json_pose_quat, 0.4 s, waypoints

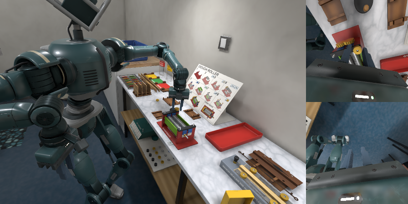R 270 -346 174, 0 1 -100, 26 -96 -1, 25. L 429 268 115, 0 0 -100, 95 31 0, 33. Base. Camera 623 -551 597, -34 81 -48, 91 41 4
{"right": {"position": [0.270, -0.346, 0.174], "rotation": [0.005, -0.991, -0.132, -0.002], "gripper": 0.025}, "left": {"position": [0.429, 0.268, 0.115], "rotation": [0.000, 0.589, 0.808, 0.002], "gripper": 0.033}, "base": [0.000, 0.000, 0.000]}

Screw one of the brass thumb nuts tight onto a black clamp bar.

{"left": {"position": [0.430, 0.267, 0.116], "rotation": [0.001, 0.536, 0.844, 0.002], "gripper": 0.000}}
